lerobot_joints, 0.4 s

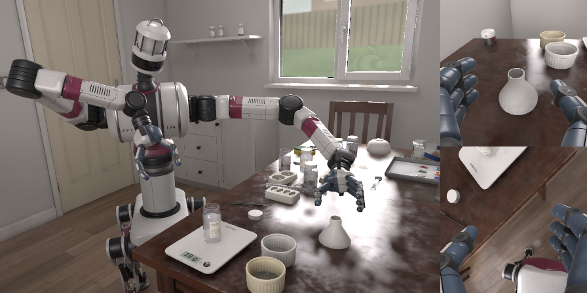R joints 146 21 75 130 79 60 23, 506 37 931, 42 31 -85, 11 -95 -29, 93, tips 0 -56 145, 23 55 147, 0 55 146, -23 55 147. L joints 113 77 61 69 26 -41 -38, 728 537 855, 85 -49 -21, -52 -84 -16, 94, tips 0 57 145, 23 -55 147, 0 -55 147, -23 -55 147. Torso joints 85. Camera 1542 70 1284, -95 15 -27, 17 99 -4
{"right_j1.pos": 145.9, "right_j2.pos": 20.8, "right_j3.pos": 75.2, "right_j4.pos": 130.0, "right_j5.pos": 79.3, "right_j6.pos": 59.9, "right_j7.pos": 22.9, "right_grip.pos": 74, "right_thumb_x.pos": 0.0, "right_thumb_y.pos": -56.1, "right_thumb_z.pos": 145.2, "right_index_x.pos": 23.0, "right_index_y.pos": 55.1, "right_index_z.pos": 146.8, "right_middle_x.pos": 0.0, "right_middle_y.pos": 54.7, "right_middle_z.pos": 146.2, "right_ring_x.pos": -23.0, "right_ring_y.pos": 54.9, "right_ring_z.pos": 146.6, "left_j1.pos": 113.0, "left_j2.pos": 77.1, "left_j3.pos": 61.4, "left_j4.pos": 69.2, "left_j5.pos": 25.5, "left_j6.pos": -41.0, "left_j7.pos": -37.9, "left_grip.pos": 74, "left_thumb_x.pos": 0.0, "left_thumb_y.pos": 56.5, "left_thumb_z.pos": 144.9, "left_index_x.pos": 23.0, "left_index_y.pos": -54.7, "left_index_z.pos": 146.9, "left_middle_x.pos": 0.0, "left_middle_y.pos": -54.8, "left_middle_z.pos": 146.9, "left_ring_x.pos": -23.0, "left_ring_y.pos": -54.8, "left_ring_z.pos": 146.7, "t1.pos": 85.3}

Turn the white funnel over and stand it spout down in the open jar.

{"right_j1.pos": 146.1, "right_j2.pos": 20.9, "right_j3.pos": 75.5, "right_j4.pos": 129.7, "right_j5.pos": 80.9, "right_j6.pos": 60.0, "right_j7.pos": 22.4, "right_grip.pos": 74, "right_thumb_x.pos": 0.0, "right_thumb_y.pos": -57.0, "right_thumb_z.pos": 145.1, "right_index_x.pos": 23.0, "right_index_y.pos": 55.5, "right_index_z.pos": 146.2, "right_middle_x.pos": 0.0, "right_middle_y.pos": 55.0, "right_middle_z.pos": 146.2, "right_ring_x.pos": -23.0, "right_ring_y.pos": 55.6, "right_ring_z.pos": 146.3, "left_j1.pos": 113.0, "left_j2.pos": 77.1, "left_j3.pos": 61.5, "left_j4.pos": 69.5, "left_j5.pos": 25.7, "left_j6.pos": -40.7, "left_j7.pos": -38.0, "left_grip.pos": 75, "left_thumb_x.pos": 0.0, "left_thumb_y.pos": 56.9, "left_thumb_z.pos": 144.9, "left_index_x.pos": 23.0, "left_index_y.pos": -55.1, "left_index_z.pos": 146.9, "left_middle_x.pos": 0.0, "left_middle_y.pos": -55.1, "left_middle_z.pos": 146.8, "left_ring_x.pos": -23.0, "left_ring_y.pos": -55.2, "left_ring_z.pos": 146.7, "t1.pos": 85.2}
